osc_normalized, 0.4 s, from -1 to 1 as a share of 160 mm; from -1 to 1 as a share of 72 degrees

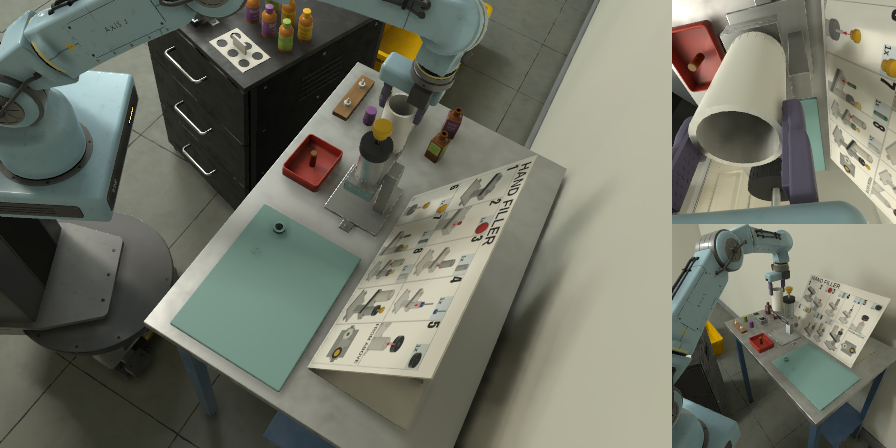R 720 -19 1034, 0 0 -100, 86 -51 0, 54. Base. Camera 480 -621 1689, 13 50 -86, 99 -2 14

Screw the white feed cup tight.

[-0.115, -0.074, -0.002, 0.001, -0.002, -0.668, -0.22, 0.000, 0.000, 0.000]
